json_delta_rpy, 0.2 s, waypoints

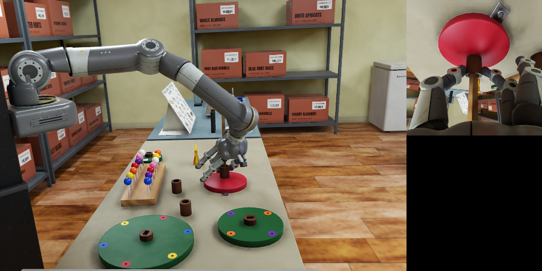R 602 -320 71, 20 51 -83, -92 39 1, 30, tips 0 -29 175, 30 97 176, 0 25 178, -30 97 176. Base. Camera -308 -1205 580, 65 71 -28, 73 -68 -4

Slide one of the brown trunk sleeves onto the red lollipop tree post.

{"arm": {"position": {"x": -0.2, "y": -0.1, "z": 0.1}, "grip": 0.22, "thumb": {"thumb_x": 0.0, "thumb_y": -2.2, "thumb_z": 0.0}, "index": {"index_x": 0.0, "index_y": -0.3, "index_z": 0.2}, "middle": {"middle_x": 0.0, "middle_y": 2.4, "middle_z": 0.1}, "ring": {"ring_x": 0.0, "ring_y": -0.3, "ring_z": 0.1}}, "base": {"forward": 0.3, "left": 0.0, "turn_left": 0.0}}
